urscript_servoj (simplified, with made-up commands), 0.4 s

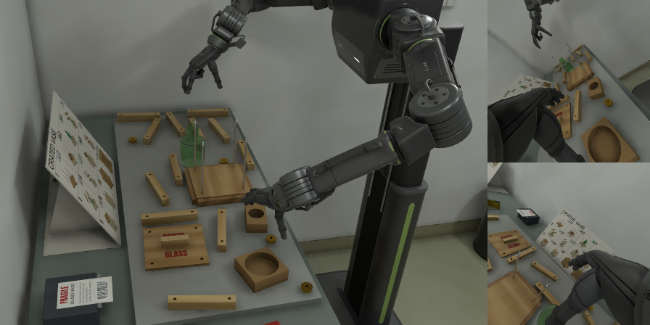R joints 69 53 -79 121 47 -65 65, 497 -124 1146, -3 15 -99, 98 19 0, 81, tips 13 -11 103, 20 89 104, 5 90 105, -8 34 56, -18 33 50. L joints 74 75 -107 89 139 -46 -93, 434 346 1026, 3 -10 -99, -27 96 -10, 81, tips 12 24 96, 18 -102 96, 3 -102 97, -11 -103 94, -24 -99 77. Torso joints 930. Base. Camera 770 1274 1788, -24 -82 -53, -97 25 5
right: servoj([1.1986, 0.9242, -1.3764, 2.1160, 0.8275, -1.1394, 1.1339])
right: rq_move(0)
right: set_thumb([0.013, -0.011, 0.103])
right: set_index([0.020, 0.089, 0.104])
right: set_middle([0.005, 0.090, 0.105])
right: set_ring([-0.008, 0.034, 0.056])
right: set_little([-0.018, 0.033, 0.050])
left: servoj([1.2835, 1.3085, -1.8629, 1.5568, 2.4344, -0.7965, -1.6272])
left: rq_move(0)
left: set_thumb([0.012, 0.024, 0.096])
left: set_index([0.018, -0.102, 0.096])
left: set_middle([0.003, -0.102, 0.097])
left: set_ring([-0.011, -0.103, 0.094])
left: set_little([-0.024, -0.099, 0.077])
set_torso([0.930])
set_base([0.000, 0.000, 0.0000])

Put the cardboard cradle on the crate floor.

right: servoj([1.5449, 0.9311, -1.7905, 2.0859, 0.8240, -1.1061, 1.3242])
right: set_thumb([0.013, -0.010, 0.103])
right: set_ring([-0.009, 0.034, 0.056])
right: set_little([-0.017, 0.033, 0.050])
left: servoj([1.2798, 1.3063, -1.8634, 1.5535, 2.4383, -0.7945, -1.6326])
left: set_index([0.018, -0.103, 0.096])
left: set_little([-0.024, -0.100, 0.076])
set_torso([0.931])
set_base([0.000, 0.000, 0.0001])
